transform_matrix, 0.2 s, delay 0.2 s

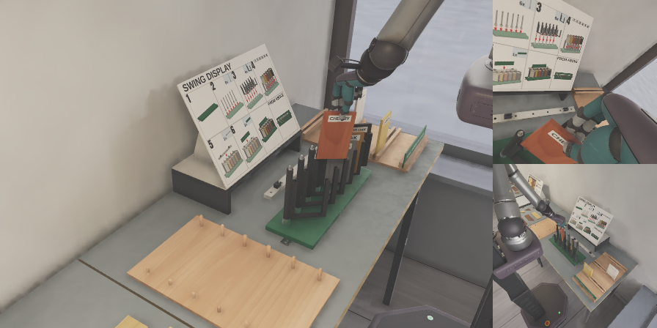R 409 116 277, 8 0 -100, 74 -67 6, 2, tips 15 37 125, 24 55 125, 5 53 125, -10 43 55, -22 42 51. Base. Camera 31 1121 773, 47 -71 -53, -83 -56 1
matrix: 0.671 0.737 0.078 0.409 0.740 -0.673 -0.004 0.116 0.050 0.061 -0.997 0.277; gripper: 0.002; thumb: 0.015 0.037 0.125; index: 0.024 0.055 0.125; middle: 0.005 0.053 0.125; ring: -0.010 0.043 0.055; little: -0.022 0.042 0.051
base: 0.000 0.000 0.000

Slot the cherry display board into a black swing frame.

matrix: 0.671 0.737 0.078 0.407 0.740 -0.673 -0.004 0.114 0.050 0.060 -0.997 0.268; gripper: 0.000; thumb: 0.013 0.060 0.116; index: 0.022 0.046 0.122; middle: 0.005 0.042 0.119; ring: -0.010 0.044 0.055; little: -0.021 0.042 0.051
